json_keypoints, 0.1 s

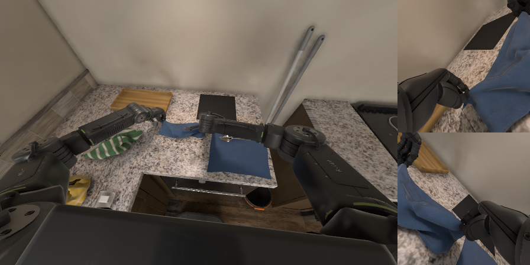R 571 34 987, 14 2 -99, 98 15 15, 0, tips 14 43 100, 17 51 106, 4 46 104, -10 43 102, -23 44 92. L 599 263 967, 11 -3 -99, -94 33 -11, 0, tips 14 -39 102, 19 -47 106, 3 -43 104, -11 -38 103, -23 -41 92. Base. Head 6 54. Camera 128 9 1542, 58 6 -81, 10 -100 0
{"right": {"points": [554.0, 32.3, 1105.9, 561.5, 32.9, 985.7, 581.1, 35.9, 988.7], "thumb": [14.0, 43.0, 100.0], "index": [16.9, 51.2, 105.7], "middle": [4.0, 45.9, 104.4], "ring": [-10.3, 42.7, 102.4], "little": [-23.1, 44.2, 91.7]}, "left": {"points": [586.3, 266.6, 1085.9, 589.8, 265.9, 965.5, 608.5, 259.2, 967.8], "thumb": [14.1, -38.9, 102.1], "index": [19.2, -47.4, 106.1], "middle": [2.9, -43.0, 104.5], "ring": [-10.5, -38.5, 102.6], "little": [-23.4, -40.5, 92.1]}, "base": [0.0, 0.0, 0.000], "head": [0.100, 0.948]}

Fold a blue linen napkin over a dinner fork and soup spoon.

{"right": {"points": [552.6, 31.3, 1106.7, 560.2, 31.9, 986.6, 579.8, 34.8, 989.5], "thumb": [17.3, 64.5, 86.0], "index": [16.4, 29.8, 96.2], "middle": [4.1, 38.7, 100.4], "ring": [-10.3, 43.0, 102.4], "little": [-23.0, 44.4, 91.7]}, "left": {"points": [563.8, 275.9, 1100.5, 571.7, 273.9, 980.3, 590.8, 269.0, 983.3], "thumb": [17.9, -66.0, 85.0], "index": [15.9, -24.6, 95.0], "middle": [4.0, -34.7, 99.9], "ring": [-10.5, -38.4, 102.5]}, "base": [-0.1, 0.0, 0.000]}
